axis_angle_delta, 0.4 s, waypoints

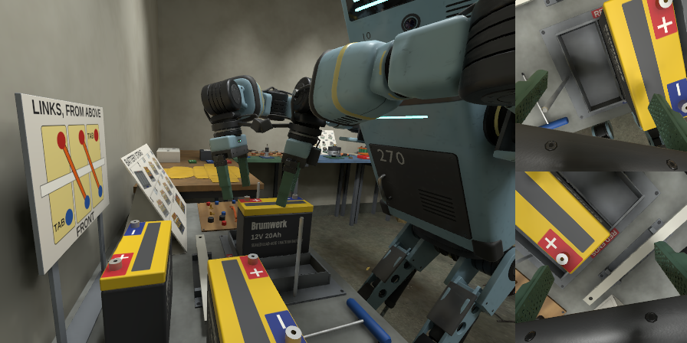R 562 -39 206, -19 11 -98, 53 85 -1, 110. L 462 23 208, 16 -12 -98, -53 -85 2, 110. Base. Camera 677 504 352, -28 -94 -19, -96 28 5

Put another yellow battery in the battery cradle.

right position: 2.4 1.5 0.2; rotation: -0.01 -0.01 -1.00 25.0; gripper: 11.0
left position: 6.0 5.0 0.3; rotation: -0.01 -0.02 -1.00 25.6
base: 0.0 0.1 0.0
